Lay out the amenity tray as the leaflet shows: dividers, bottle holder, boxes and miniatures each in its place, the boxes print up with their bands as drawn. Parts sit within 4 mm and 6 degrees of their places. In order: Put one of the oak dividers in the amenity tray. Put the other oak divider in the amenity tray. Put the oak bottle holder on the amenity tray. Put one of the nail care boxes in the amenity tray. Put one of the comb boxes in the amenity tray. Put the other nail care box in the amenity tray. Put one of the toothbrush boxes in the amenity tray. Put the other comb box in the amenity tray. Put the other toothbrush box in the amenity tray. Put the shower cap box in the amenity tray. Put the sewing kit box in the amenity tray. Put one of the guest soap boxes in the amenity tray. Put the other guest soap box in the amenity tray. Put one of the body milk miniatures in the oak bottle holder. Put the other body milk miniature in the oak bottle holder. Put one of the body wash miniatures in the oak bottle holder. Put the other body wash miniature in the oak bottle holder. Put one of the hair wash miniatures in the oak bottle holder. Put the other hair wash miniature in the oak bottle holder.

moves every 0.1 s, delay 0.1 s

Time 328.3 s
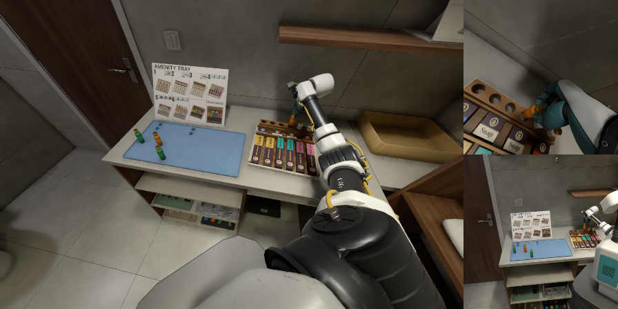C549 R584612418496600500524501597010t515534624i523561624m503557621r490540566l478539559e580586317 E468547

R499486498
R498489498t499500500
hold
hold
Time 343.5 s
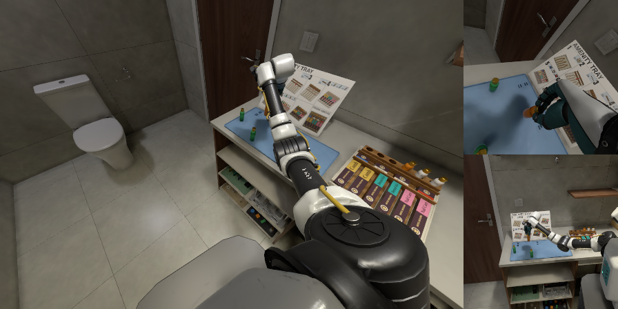C549 R549599423499600500524500597012t515532625i522560624m504559623r490540566l478539559e548588328 E468547

hold
hold
hold
B499498493
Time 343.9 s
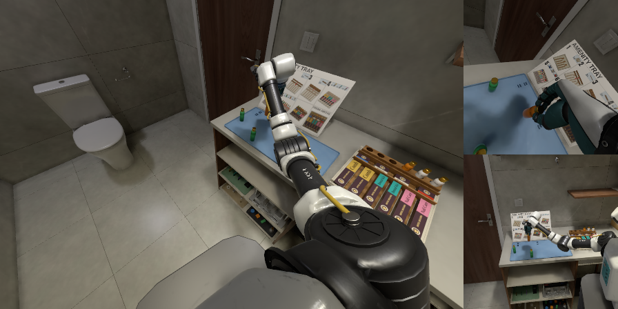C549 R549599423500600500524500597012t515532625i522560624m504559623r490540566l478539559e548588328 E468547

B498496482
B497493468
B495490457
B494487446
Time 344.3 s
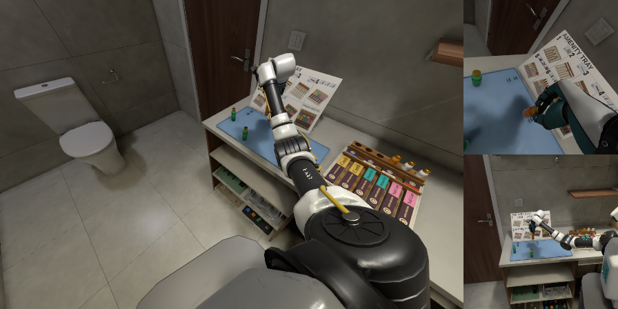C549 R549599423500600500524500597012t515532625i522560624m504559623r490540566l478539559e549588328 E468547

B493485438
B492484431
B491483427
B491483426
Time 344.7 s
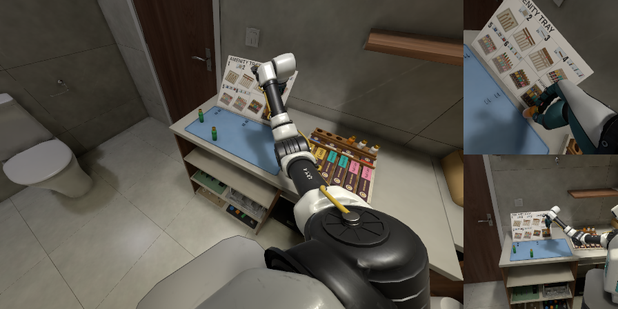C549 R549599423500600500524500597012t515532625i522560624m504559623r490540566l478539559e548588328 E468547

B491483427
B492484429
B492485435
B493487442
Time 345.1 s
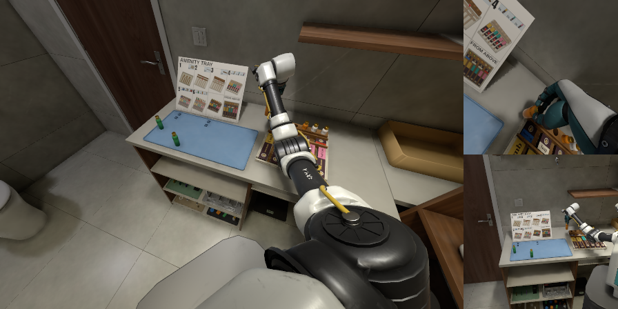C549 R548599423499600500524500597012t515532625i522560624m504559623r490540566l478539559e547588328 E468547

B495489451
B496492463
R498498499500500499500 B497494475
B499497488
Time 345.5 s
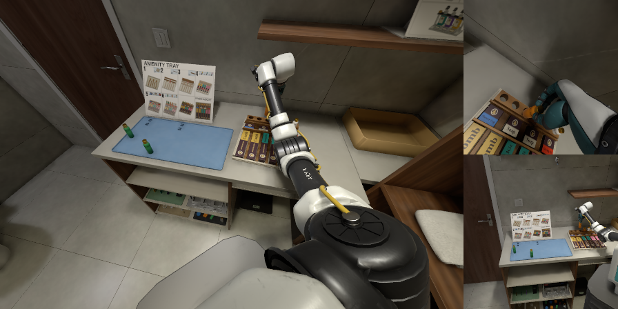C549 R548599423500600500524500597012t515532625i522560624m504559623r490540566l478539559e547588328 E468547

hold
hold
hold
hold
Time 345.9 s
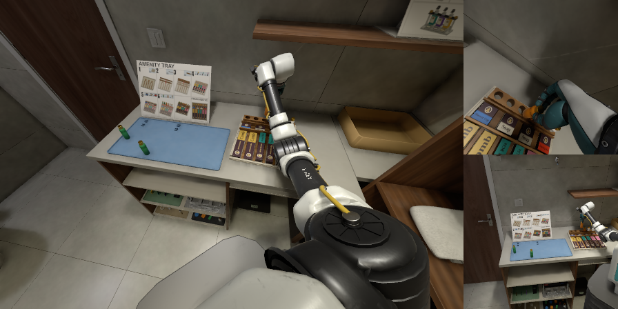C549 R548599423500600500524500597012t515532625i522560624m504559623r490540566l478539559e548588328 E468547

hold
hold
hold
hold
R497498506501500496500
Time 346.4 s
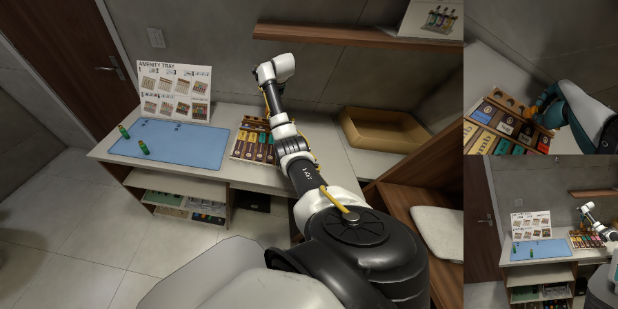C549 R549599423500600500524500597012t515532625i522560624m504559623r490540566l478539559e547588328 E468547

R496498513501500493500
R495499514501500493500
R496502509501500495500
R498512503501500497500
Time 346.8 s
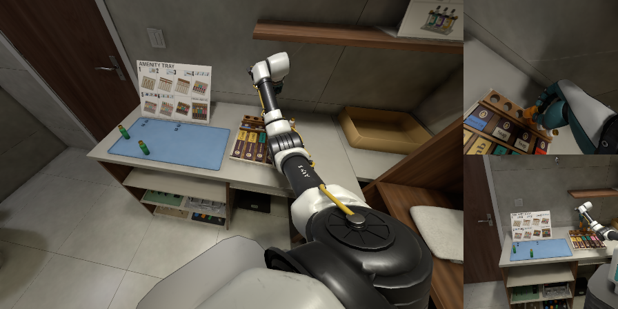C549 R548599428508600501524498597012t515532625i522560624m504559623r490540566l478539559e541584331 E468547

R500521500
R500523498
R499517498
R499509498
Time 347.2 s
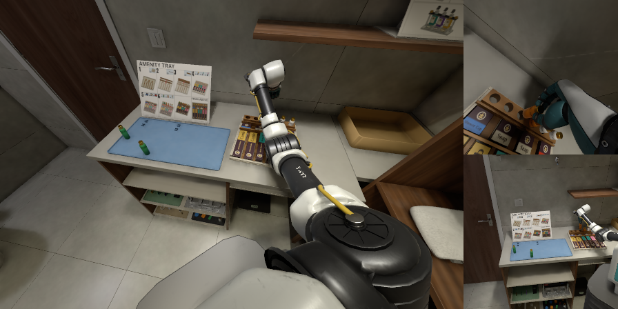C549 R548607429509600501523497597012t515532625i522560624m504559623r490540566l478539559e541588329 E468547

R499504499
hold
hold
hold
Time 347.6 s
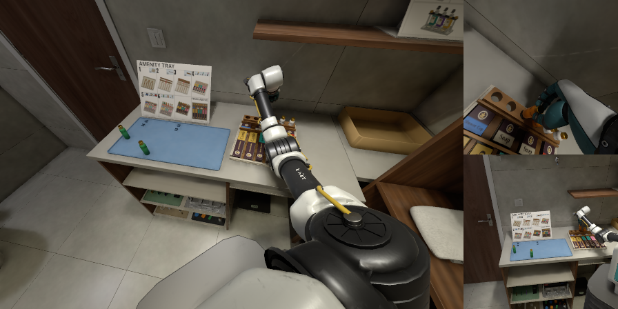C549 R547610429509600501523497597012t515532625i522560624m504559623r490540566l478539559e541589329 E468547

R499500497
R499503497500501499500
R499503497
R498502498
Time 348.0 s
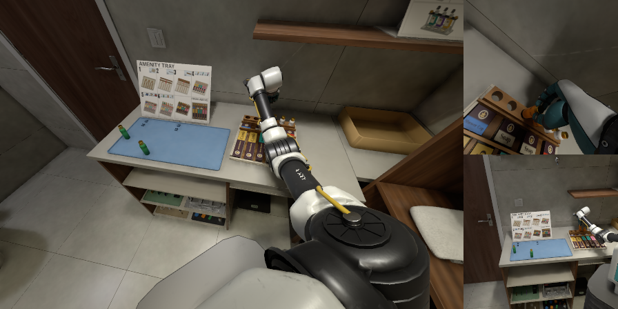C549 R547611429510599501524497597012t515532625i522560624m504559623r490540566l478539559e541589328 E468547

R498501498
R498501497
R500500497500500501500
R501500498499500502500
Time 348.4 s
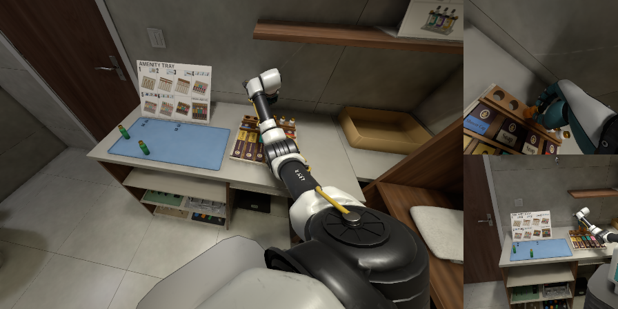C549 R547612428510600501524497597012t515532625i522560624m504559623r490540566l478539559e541590328 E468547

R502500500498500503500
R502501501498500504500
R503500500498500504500
R502500499
